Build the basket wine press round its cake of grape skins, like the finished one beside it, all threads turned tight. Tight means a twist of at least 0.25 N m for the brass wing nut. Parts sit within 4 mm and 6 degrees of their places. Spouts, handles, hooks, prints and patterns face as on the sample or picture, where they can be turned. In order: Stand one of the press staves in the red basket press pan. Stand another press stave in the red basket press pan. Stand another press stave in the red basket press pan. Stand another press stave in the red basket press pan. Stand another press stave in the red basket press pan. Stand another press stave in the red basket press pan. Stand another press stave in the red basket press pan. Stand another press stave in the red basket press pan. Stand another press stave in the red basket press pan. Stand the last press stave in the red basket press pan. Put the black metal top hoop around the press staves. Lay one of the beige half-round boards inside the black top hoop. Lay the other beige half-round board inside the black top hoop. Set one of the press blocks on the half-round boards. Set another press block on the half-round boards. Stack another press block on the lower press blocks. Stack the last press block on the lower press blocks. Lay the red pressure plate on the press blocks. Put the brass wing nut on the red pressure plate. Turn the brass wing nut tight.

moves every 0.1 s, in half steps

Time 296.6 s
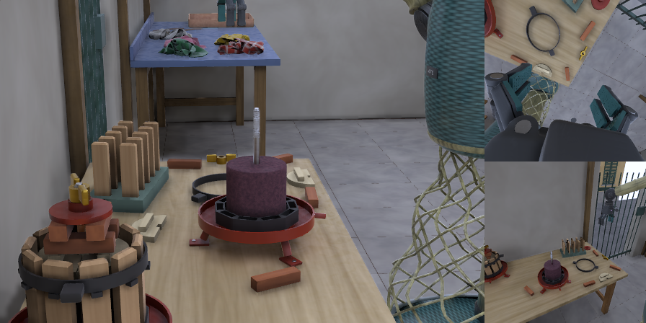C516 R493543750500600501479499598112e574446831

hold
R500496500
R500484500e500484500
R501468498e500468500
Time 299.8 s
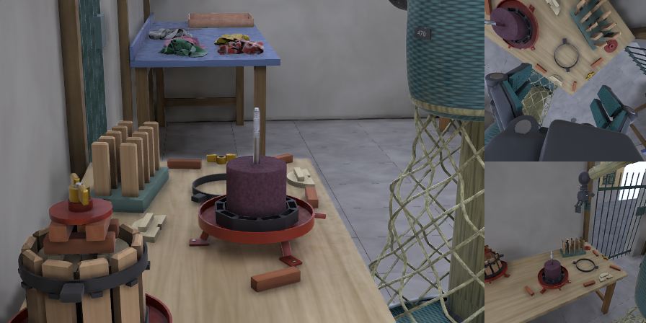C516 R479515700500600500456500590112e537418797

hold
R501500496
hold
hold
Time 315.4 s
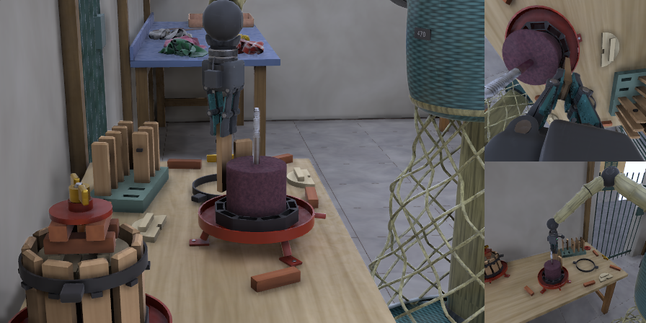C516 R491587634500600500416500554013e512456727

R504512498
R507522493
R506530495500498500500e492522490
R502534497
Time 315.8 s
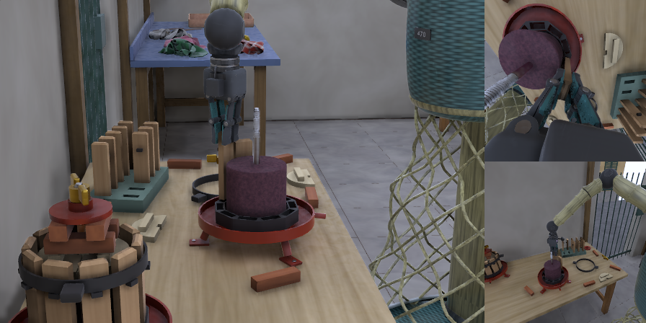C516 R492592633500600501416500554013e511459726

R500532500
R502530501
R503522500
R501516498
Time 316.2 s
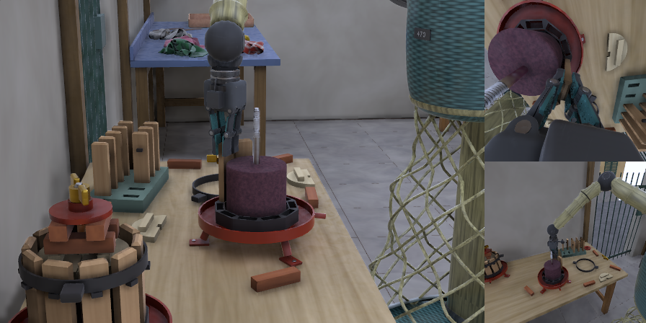C516 R492598633500600500416500554013e510462724

R500508500
hold
hold
hold
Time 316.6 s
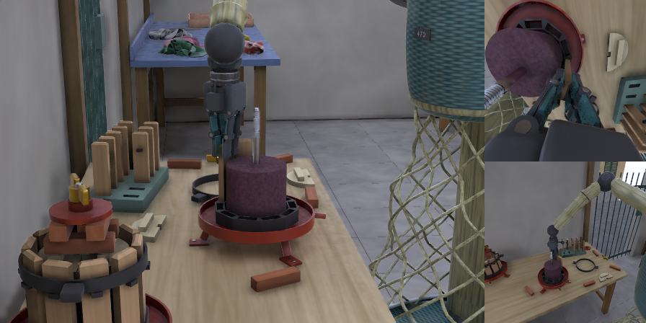C516 R492599633500600500416500554013e510463723

R500500500500500500513
hold
hold
hold
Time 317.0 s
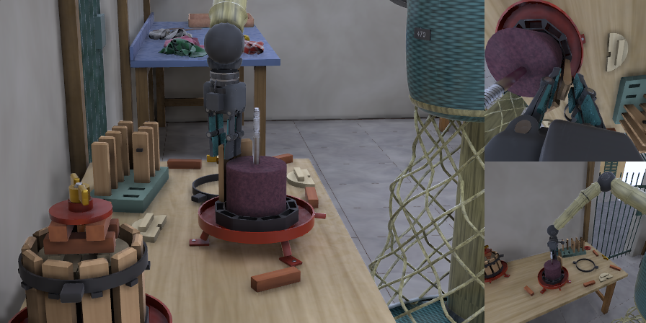C516 R492599633500600500416500553026e510463723

R501496498
R503478500
R502458501
R497450505500502500500e503474524
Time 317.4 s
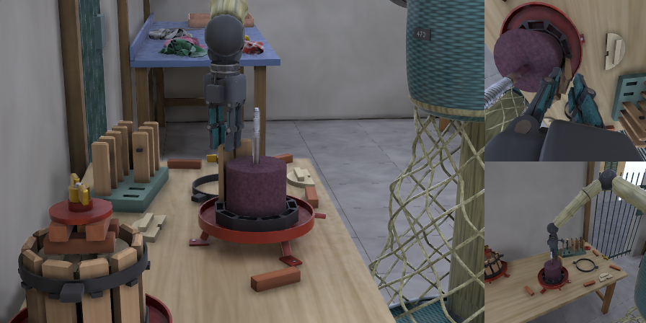C516 R492593633500600500416500554026e511460724

R490454515500506500500
R469470537500514500500
R450482560500520500503
R436492580500530500500e484490562
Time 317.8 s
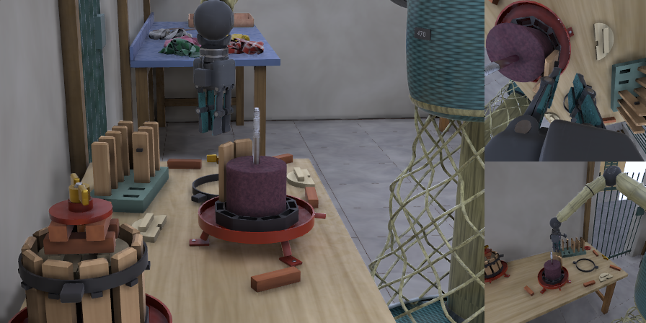C516 R484587643500600500423500563026e511455732

R427500593500538500506
R423506595500544500500
R426508592501548498508e488498555
R427508590501550498500e488502555
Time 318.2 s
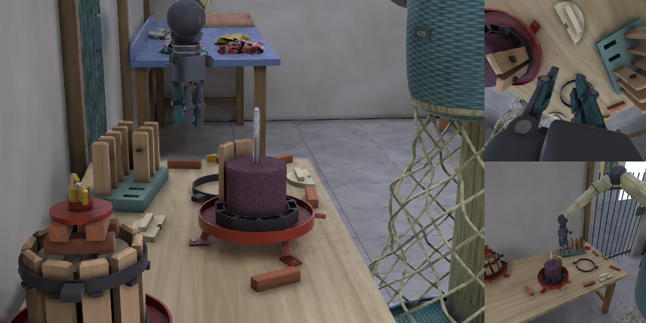C516 R467588663500600500448500586034e507454746

R426510592500550500500e490500549
R427510593500550500500e492500546
R427508593502548501500e491504545
R426510592502546501500e491508545
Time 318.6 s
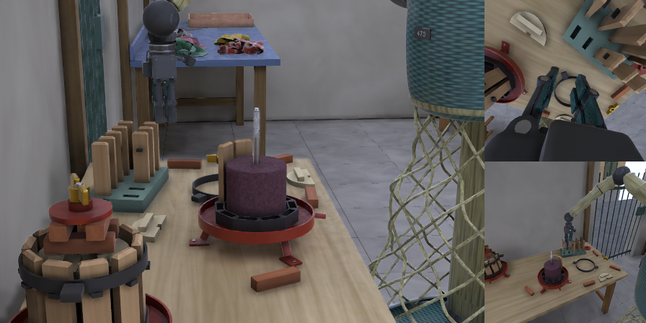C516 R451590683500600500483500599034e505455757

R426514592502544501500e490512542
R431520588500538500500e488518538
R436522580500532500500e486522534
R455524557502522501500e488522524
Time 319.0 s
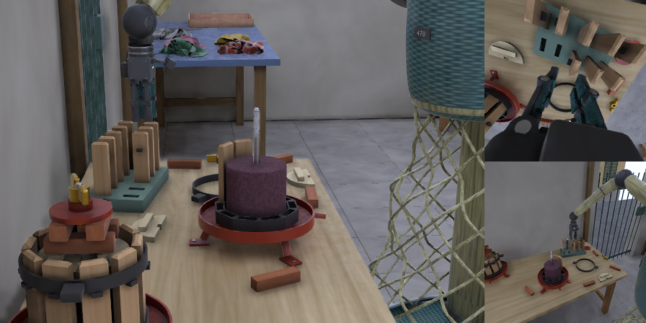C516 R436595701501600500510500599034e502459766

R474524533502512501500e490520510
R488516514
hold
hold
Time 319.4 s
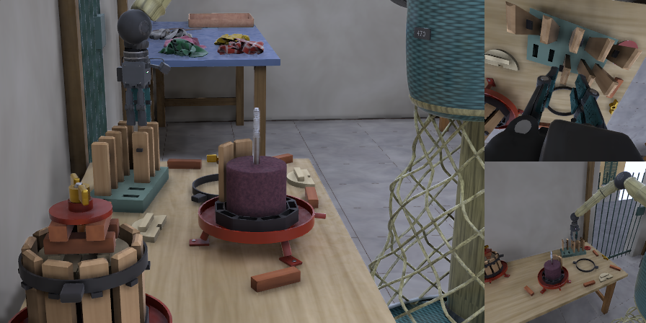C516 R434598704500600500513500599034e500462767

hold
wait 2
R502498497
hold
hold
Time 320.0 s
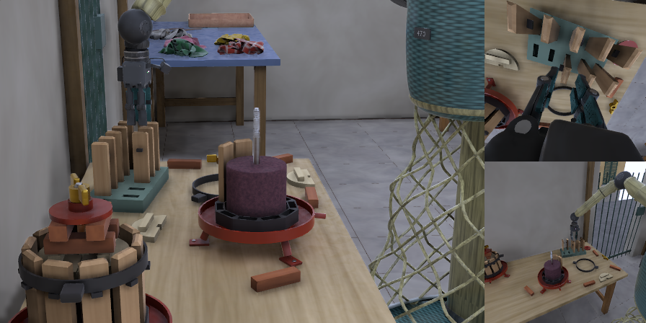C516 R434598704500600500513500599034e501462767

hold
R500518500
R499536502
R500548500
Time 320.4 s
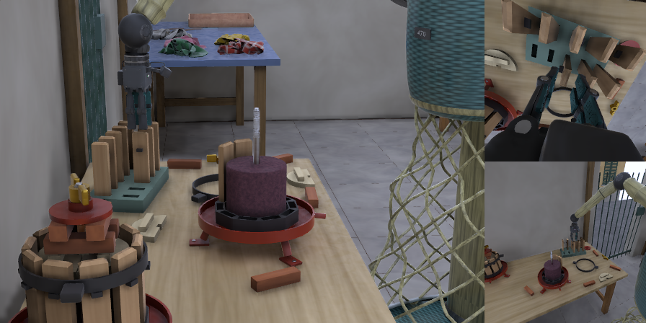C516 R434601704500600500513500599034e500464766

R500546500
R502538501
R500526500
R501514498
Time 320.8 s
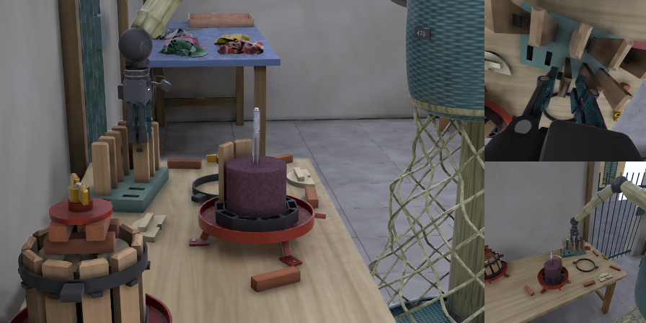C516 R434610704500600500513500599034e498469764

hold
hold
R502498501502500501466
hold
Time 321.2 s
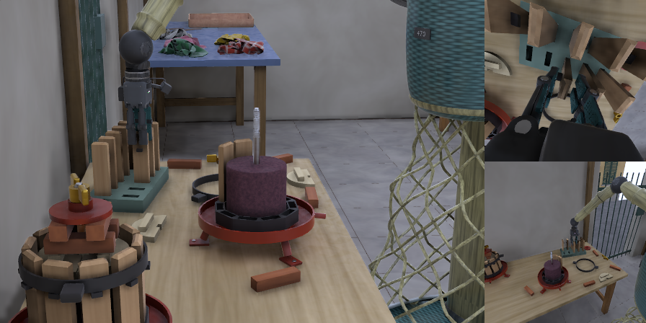C516 R434610704500600501513499599032e498469763

hold
hold
hold
hold
